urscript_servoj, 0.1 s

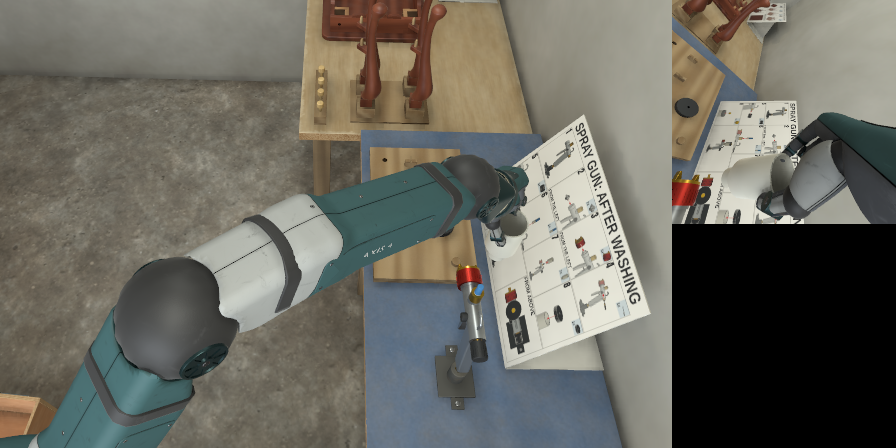R joints 45 30 79 25 -31, 542 -495 1137, -7 -37 -93, 93 -36 7, 31, tips 15 14 125, 15 75 125, 6 44 63. Torso joints 650. Base. Camera 38 -293 1831, 55 7 -83, 16 -99 2
servoj([0.7920, 0.5234, 1.3817, 0.4361, -0.5360])
rq_move(174)
set_thumb([0.015, 0.014, 0.125])
set_index([0.015, 0.075, 0.125])
set_middle([0.006, 0.044, 0.063])
set_torso([0.650])
set_base([0.000, 0.000, 0.0000])

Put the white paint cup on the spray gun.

servoj([0.8274, 0.4008, 1.4721, 0.5214, -0.5466])
rq_move(214)
set_thumb([0.015, 0.026, 0.123])
set_index([0.016, 0.063, 0.123])
set_base([0.000, 0.000, 0.0003])
